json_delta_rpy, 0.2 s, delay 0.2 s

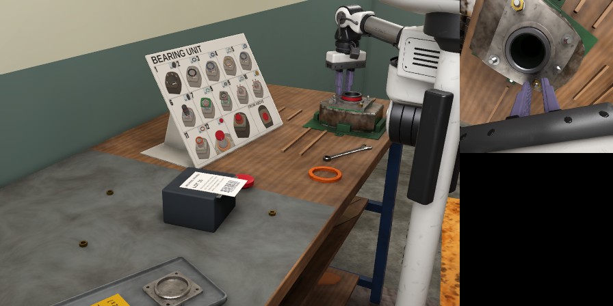R 733 -389 944, 0 -1 -100, 38 93 -1, 19. Base. Camera -245 845 1360, 72 -58 -38, -63 -78 0

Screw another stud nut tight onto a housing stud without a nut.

{"arm": {"grip": 0.00}}
